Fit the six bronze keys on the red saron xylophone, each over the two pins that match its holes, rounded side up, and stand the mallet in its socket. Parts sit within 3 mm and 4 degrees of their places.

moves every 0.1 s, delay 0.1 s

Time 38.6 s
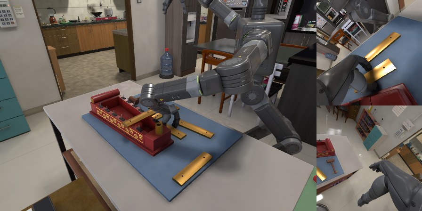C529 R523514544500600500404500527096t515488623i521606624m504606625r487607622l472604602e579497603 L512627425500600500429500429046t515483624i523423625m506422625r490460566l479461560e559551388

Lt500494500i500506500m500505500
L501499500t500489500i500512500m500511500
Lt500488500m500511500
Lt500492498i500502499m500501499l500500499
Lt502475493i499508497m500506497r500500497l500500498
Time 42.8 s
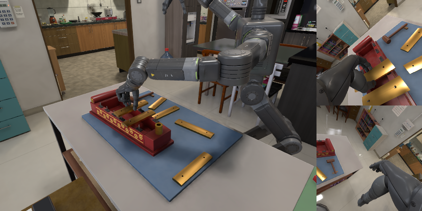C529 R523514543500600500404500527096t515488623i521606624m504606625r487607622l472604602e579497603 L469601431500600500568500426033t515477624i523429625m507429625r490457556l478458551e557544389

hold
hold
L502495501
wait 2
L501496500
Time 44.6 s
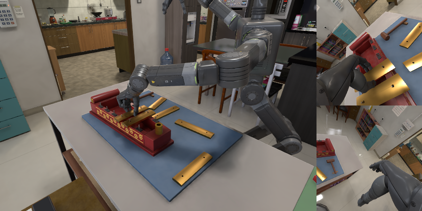C529 R523514543500600500404500527096t515488623i521606624m504606625r487607622l472604602e579497603 L469608431500600500568500426033t515477624i523429625m507429625r490457556l478458551e557546389

hold
L502499501t502481495i499510498m499509497
L502500501t501500500i500501500m500501500
Lt500501500i500499500m500499500
Lt500501500i500498500m500498500
Lt500501500i500498500m500498500
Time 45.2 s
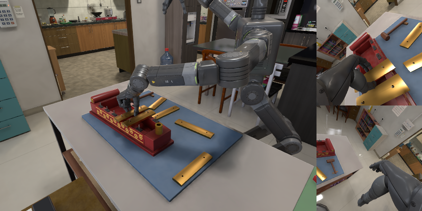C529 R523514544500600500404500527096t515488623i521606624m504606625r487607622l472604602e579497603 L469608431499600500568500426038t515480625i523427626m506427625r490457556l478458551e557546389

L501498500t500502500i500497500m500497500
L501487501t500507500i500494500m500494500r500501504l500501503
L503475503500499500500i500497500m500496500
L509465515500496500500t500505500m500499500r500503504l501502506
L516466529500494500500t500499500r500501505e508487494
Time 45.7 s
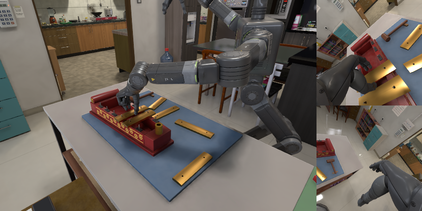C529 R522514543500600500404500527096t515488623i521606624m504606625r487607622l472604602e579497603 L469603431500600500568500427049t515486625i523423626m506422625r490458559l478459554e558545388

L522479543500493500500r500501505l500500503
L526496549500493500500r500500504l500500502
L528510552500493500500t500499500
L527516551500493500500
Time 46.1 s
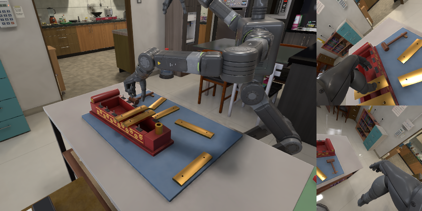C529 R523514544500600500404500527096t515488623i521606624m504606625r487607622l472604602e579497603 L477596445499600499574500433047t515484625i523423626m506423625r490460565l478460558e559542387

L526520551501493500500l500500501
L526522550501493499500
L526523549501493499500e481505515
L525523548500493500500e477507520
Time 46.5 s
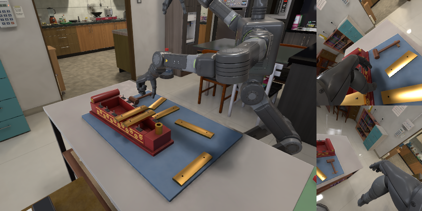C529 R523514544500600500404500527096t515488623i521606624m504606625r487607622l472604602e579497603 L487604465500600500580500440046t515484625i523423626m506423625r490460565l478461559e555544390

L523522545500494500500e477508521
L521522541500494500500
L515520528
L509517516501497500500
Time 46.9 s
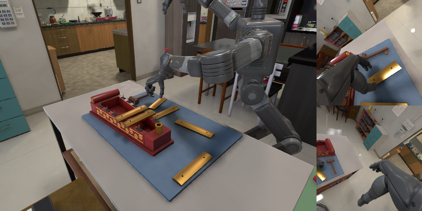C529 R523514544500600500404500527096t515488623i521606624m504606625r487607622l472604602e579497602 L497615485500600499585500448046t515484625i523423626m506423625r490460565l478461559e544549401

L504509505
L502503502
hold
hold
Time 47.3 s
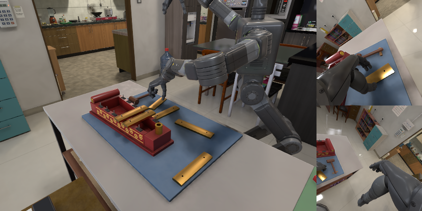C529 R523514543500600500404500527096t515488623i521606624m504606625r487607622l472604602e579497602 L498618487500600500586500449046t515484625i523423626m506423625r490460565l478461559e544550402

hold
hold
hold
L501499500
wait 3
L501506501
L501514501
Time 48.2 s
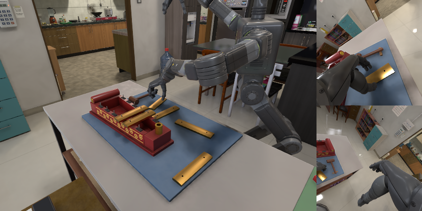C529 R523514544500600500404500527096t515488623i521606624m504606625r487607622l472604602e579497602 L498619487500600500586500449046t515484625i523423626m506423625r490460565l478461559e544551402

L501517501
L501515500
L501511500
L501508500
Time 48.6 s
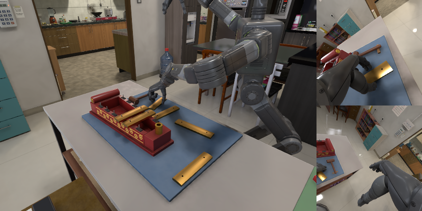C529 R523514544500600500404500527096t515488623i521606624m504606625r487607622l472604602e579497602 L498625487500600500586500449046t515484625i523423626m506423625r490460565l478461559e543553403

L501504501
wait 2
Lt500499500
hold
Lt500494500i500506500m500505500
L501500500t500488500i500511500m500511500
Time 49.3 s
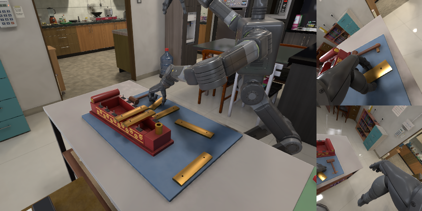C529 R523514543500600500404500527096t515488623i521606624m504606625r487607622l472604602e579497602 L498627487500600500586500449046t515484625i523423626m506423625r490460565l478461559e543554403

Lt500487500i500511500m500511500
L501500500t501485497i499507498m500506498r500500499l501500499
L502500500499500500500t503469489i498512495m499512494r500500497l501500497
Lt505458482i498518493m499517491
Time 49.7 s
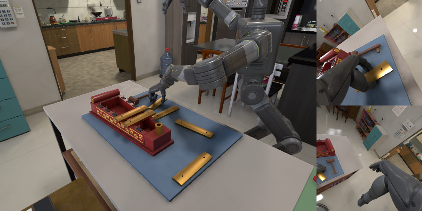C529 R523514544500600500404500527096t515488623i521606624m504606625r487607622l472604602e579497602 L498627487500600500586500449035t515479625i523430626m506429625r490460565l479461559e543554403

Li498519494m499518492r500500497l500500497
Lt505457481i498523493m499522491r500500497
L500493500l500499498
L500483499r500500497l501499498
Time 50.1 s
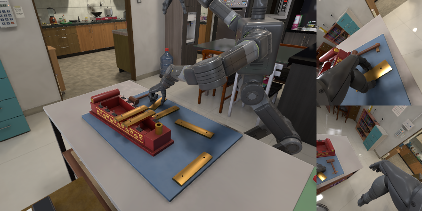C529 R523514543500600500404500527096t515488623i521606624m504606625r487607622l472604602e579497602 L498627487500600500586499449033t515477624i523429625m505429625r491460561l479460555e543554403

L499469492500501501500
L499457482500503501500t504459483m500521492r499499497l500499498
L498451471500505501500t503461484i498522494m500520493l500500498e522474475
L497451466500506500500t503462485i498521494m501519493l500500498
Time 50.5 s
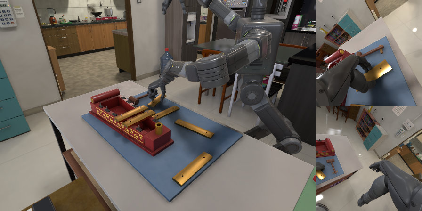C529 R522514544500600500404500527096t515488623i521606624m504606625r487607622l472604602e579497602 L497616482500600499585500447033t515477624i523429625m505429625r490459558l479459553e549547396

L496457463500506500500t503464486i498520494r500499499l500499499
L496462460500505500500t503466488i498519495m500518493
L495468455500505500500t502468488i498517495m499517493r500498499l500499499
L495476451500505500500t502469489m499516494
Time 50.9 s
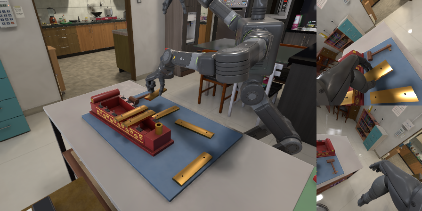C529 R523514543500600500404500527096t515488623i521606624m504606625r487607622l472604602e579497602 L495600466500600500581500441033t515477624i523429625m507429625r490458557l478458551e561542386

L494485448500505500500t502470490i499516496
L494491447500506500500t503467488i499517495m499517493
L495496447500506500500t503465488i498518495
L494498445499505500500
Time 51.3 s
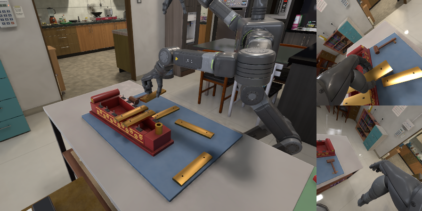C529 R523514543500600500404500527096t515488623i521606624m504606625r487607622l472604602e579497603 L492595445500600500576500435033t515477624i524430625m507429625r490457556l478458551e572542380

L495499446499505500500t503465487m498518493
L494499446499506500500
L495501448500506500500
L495503452500505500500
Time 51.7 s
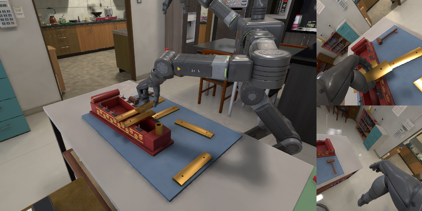C529 R523514543500600500404500527096t515488623i521606624m504606625r487607622l472604602e579497603 L490596423500600500571500430033t514478624i523430625m506429625r490457556l478458551e578542378

L497506464499503500500
L498508478499502501500
L500507492
L501503498
